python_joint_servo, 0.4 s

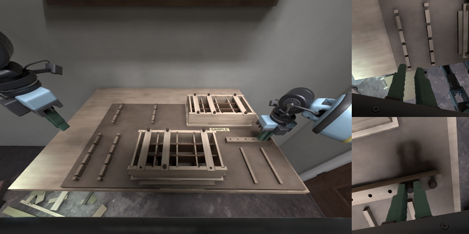R joints 101 66 -86 102 -95 86 -143, 476 -389 932, 1 -1 -100, -1 -100 1, 12. L joints 123 69 -81 118 104 -106 26, 399 344 1108, 0 0 -100, -42 -91 0, 16. Torso joints 453. Base. Head 0 45. Camera 167 0 1370, 71 0 -71, 0 -100 0
right.servo_j([1.770, 1.150, -1.506, 1.778, -1.665, 1.499, -2.504])
right.gripper.move(0.012)
left.servo_j([2.153, 1.204, -1.418, 2.052, 1.809, -1.851, 0.454])
left.gripper.move(0.016)
torso.move(0.453)
base.move(0.000, 0.000, 0.000)
head.move(0.001, 0.784)

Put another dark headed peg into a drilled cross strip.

right.servo_j([1.784, 1.152, -1.497, 1.782, -1.655, 1.519, -2.504])
right.gripper.move(0.000)
head.move(0.004, 0.782)
